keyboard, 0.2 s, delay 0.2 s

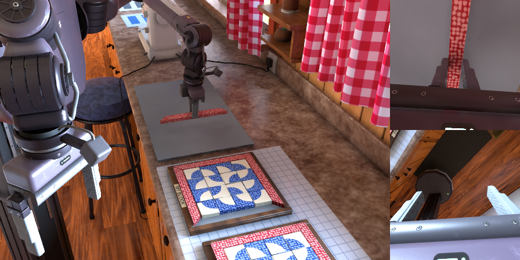R -192 401 418, 0 100 0, -44 0 -90, 110. L -19 689 1227, -2 99 10, 26 10 -96, 22. Base. Camera 762, -1 53 85, 100 2 0

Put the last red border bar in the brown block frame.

L> d13 s47 i1 x6
